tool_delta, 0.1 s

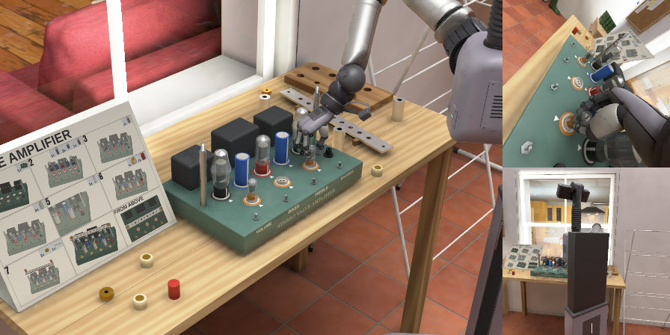R 164 979 1598, -1 100 0, -92 -1 -40, 12, tips 13 24 104, 20 47 105, 3 49 104, -8 37 47. Base. Camera 1080, 1 54 84, 100 -2 0

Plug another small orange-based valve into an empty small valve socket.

R499499507501500500489t502521493i498491496m501490496r500500500 B500500500
